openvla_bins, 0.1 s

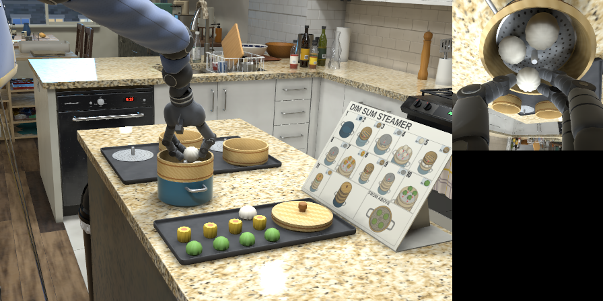R -98 1 1536, 9 74 67, -98 -6 19, 38, tips 0 -31 177, 15 29 178, -15 29 178. Base. Camera 583, 3 -96 -29

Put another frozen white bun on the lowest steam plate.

128 131 128 128 128 128 38 128 128 128 128 128 128 128 128 128 128 128 128
